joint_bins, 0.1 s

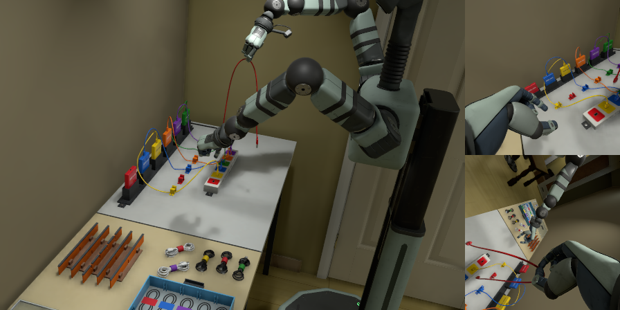R joints 160 23 28 93 -2 -48 -78, 514 -97 474, 33 -1 -94, 6 100 1, 0, tips 15 33 90, 16 44 91, 6 38 52, -8 36 47. L joints 134 25 16 108 -2 5 -6, 558 136 220, -2 -45 -89, -100 1 1, 13, tips 13 -21 105, 13 -57 105, 6 -37 63, -8 -34 55. Torso joints 770. Base. Camera 221 1475 945, 17 -87 -46, -97 -24 10

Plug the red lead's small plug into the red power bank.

128 127 128 126 128 126 128 0 128 128 128 128 128 128 128 128 128 128 128 128 128 128 128 128 128 128 128 41 128 128 128 128 128 128 128 128 128 128 128 128 128 128 128 128
